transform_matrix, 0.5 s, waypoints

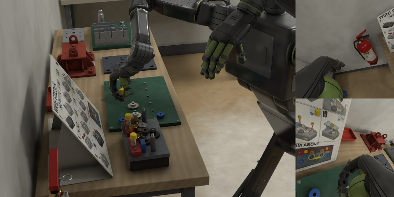R 411 -344 954, -1 1 -100, 27 -96 -1, 18, tips 16 31 124, 24 63 125, 6 64 125, -10 43 56, -22 41 51. L 403 210 1278, 0 0 -100, -100 0 0, 96, tips 15 12 123, 21 -106 124, 4 -106 125, -13 -107 122, -28 -104 102. Base. Camera 1109 1028 1766, -45 -76 -47, -85 53 -4
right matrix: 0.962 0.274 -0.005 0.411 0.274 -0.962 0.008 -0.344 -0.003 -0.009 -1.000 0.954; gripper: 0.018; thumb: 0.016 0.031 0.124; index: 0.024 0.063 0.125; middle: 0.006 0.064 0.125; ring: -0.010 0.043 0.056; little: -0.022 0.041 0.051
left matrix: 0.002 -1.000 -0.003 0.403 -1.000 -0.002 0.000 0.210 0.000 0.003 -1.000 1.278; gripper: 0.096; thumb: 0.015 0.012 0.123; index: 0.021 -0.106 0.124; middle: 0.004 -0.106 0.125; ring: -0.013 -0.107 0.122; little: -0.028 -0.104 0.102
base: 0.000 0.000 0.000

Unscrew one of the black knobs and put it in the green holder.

right matrix: 0.997 -0.076 -0.007 0.408 -0.076 -0.997 0.004 -0.359 -0.007 -0.003 -1.000 0.891; gripper: 0.002; thumb: 0.016 0.044 0.121; index: 0.023 0.058 0.124; middle: 0.006 0.056 0.122; ring: -0.011 0.043 0.056; little: -0.021 0.041 0.052
left matrix: 0.002 -1.000 -0.003 0.403 -1.000 -0.002 -0.002 0.210 0.002 0.003 -1.000 1.278
